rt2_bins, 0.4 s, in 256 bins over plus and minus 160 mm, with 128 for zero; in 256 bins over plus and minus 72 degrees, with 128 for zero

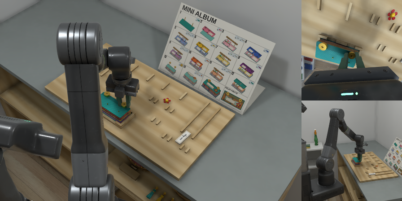R 488 90 82, 0 0 -100, 9 -100 0, 22. Camera -380 -340 1145, 63 24 -74, 35 -94 0

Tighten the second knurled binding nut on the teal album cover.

0 128 128 128 128 128 38 216
